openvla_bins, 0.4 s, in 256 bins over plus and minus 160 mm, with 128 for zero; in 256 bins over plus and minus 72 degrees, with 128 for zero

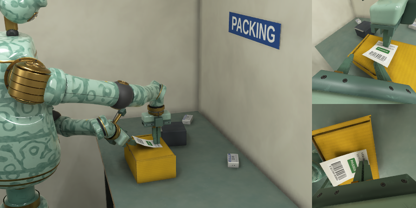R 2 150 1666, 2 95 32, 96 -11 26, 3. L -108 136 1650, 44 25 86, 65 57 -49, 60. Base. Camera 782, -2 -95 -32

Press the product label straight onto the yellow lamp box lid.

128 131 129 128 128 128 15 128 128 128 128 128 128 139 128 128 128
